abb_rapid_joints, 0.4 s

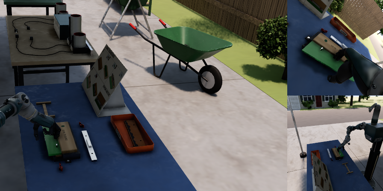R joints 27 64 -62 130 14 -67 72, 417 -180 45, 3 0 -100, 100 -1 3, 63, tips 15 7 125, 24 86 125, 6 86 125, -10 40 66, -22 39 59. Torso joints 781. Base. Camera 266 -1697 999, 34 84 -43, 94 -33 8
MoveAbsJ [27.1,64.2,-62.1,130.5,14.4,-67.5,72.4], vmax, fine, tool0;
g_MoveTo 63.5;
Set_thumb [15.1,7.3,124.5];
Set_index [23.6,86.0,125.3];
Set_middle [6.0,85.6,124.8];
Set_ring [-9.7,40.4,65.7];
Set_little [-21.5,38.6,59.4];
Set_torso [780.8];
Set_base [0.0,0.0,0.0];

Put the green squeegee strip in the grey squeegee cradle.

MoveAbsJ [28.7,65.2,-60.8,132.4,17.5,-69.2,71.3], vmax, fine, tool0;
g_MoveTo 60.8;
Set_thumb [15.1,9.3,124.5];
Set_index [23.6,83.0,125.3];
Set_middle [5.9,83.5,125.8];
Set_ring [-9.8,40.2,66.3];
Set_little [-21.3,38.6,59.5];
Set_base [0.0,0.1,0.0];
